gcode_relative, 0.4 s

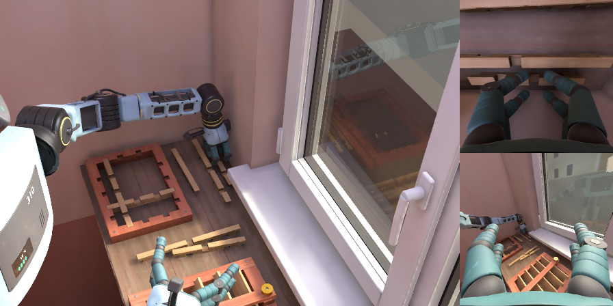R 447 -50 1220, 17 98 -7, 98 -17 -13, 112, tips 19 -66 131, 19 66 131, -19 66 131, -19 -66 131. L 372 660 813, 10 6 -99, -50 86 0, 22, tips 19 19 131, 19 -19 131, -19 -19 131, -19 19 131. Base. Camera 590 -692 2076, -10 73 -67, 99 15 1

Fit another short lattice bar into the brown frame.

T2 G91 G1 X-0.9 Y-0.7 Z-11.0 A0.0 B0.0 C0.0 S22.0
